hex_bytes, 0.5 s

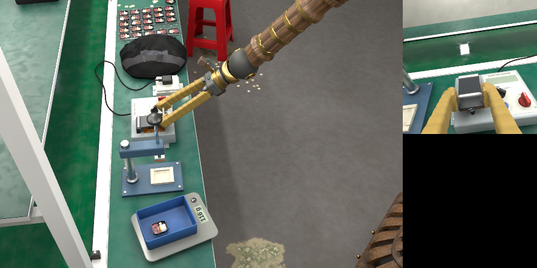R -143 1018 1063, -82 57 -9, -11 0 99, 53. Camera 1124, -1 73 69, 100 2 0

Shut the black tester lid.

7C180381F7FD840807794
